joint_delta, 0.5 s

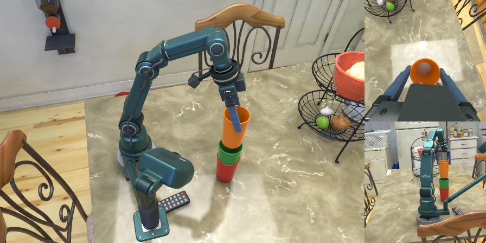R joints 19 12 55 -1 92 2, 288 -147 1089, 32 -13 -94, -37 -93 0, 73. Camera -6 -641 1633, 18 68 -71, 97 -25 1

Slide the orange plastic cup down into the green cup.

R498479575499445498490
